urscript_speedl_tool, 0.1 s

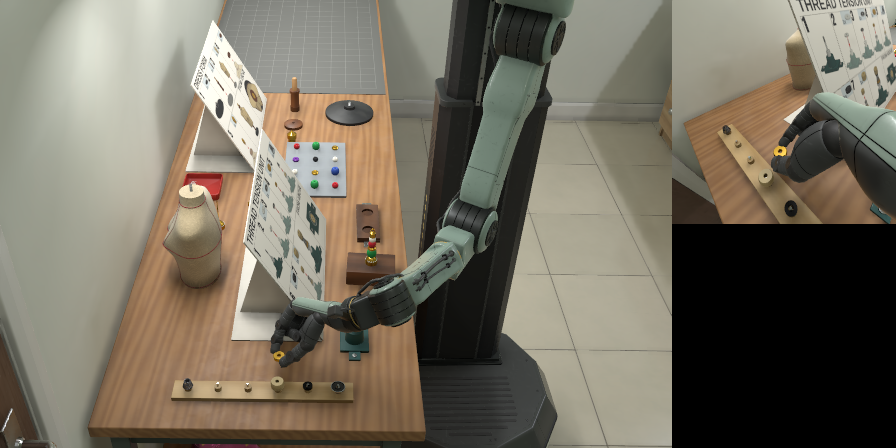R -87 1091 1018, -56 77 -31, -49 0 87, 7, tips 20 38 148, 21 75 150, 9 54 77, -14 51 68. Base. Camera 1163, 1 61 80, 100 -2 0

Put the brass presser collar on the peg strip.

speedl(in_tool([0.044, -0.007, 0.056, 0.00, 0.00, 0.00]), a=5)
rq_move(255)
set_thumb([0.000, 0.000, 0.000])
set_index([0.000, 0.000, 0.000])
set_middle([0.000, 0.000, 0.000])
set_ring([0.000, 0.000, 0.000])
set_base([0.000, 0.000, 0.00])
